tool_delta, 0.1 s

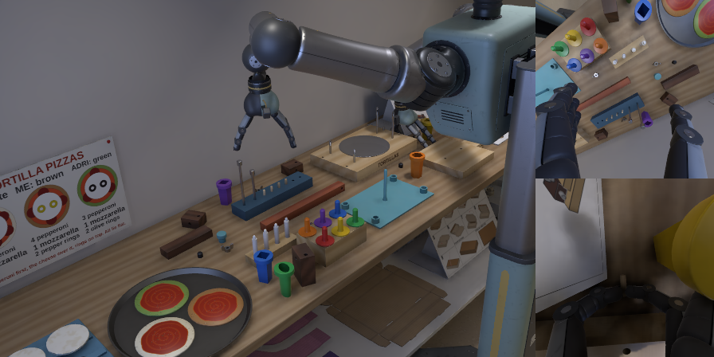R 465 948 2015, 15 99 8, 69 -5 -72, 3, tips 0 -12 128, 23 101 130, 0 8 130, -23 101 130. L -57 637 1408, 0 100 1, -100 0 -10, 126, tips 0 76 145, 23 -74 147, 0 -74 147, -23 -74 147. Base. Camera 949, -4 47 88, 100 8 0

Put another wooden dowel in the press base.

R500500500500500500497t500501499i500494505m500495498r500494505 L500500500500500500500
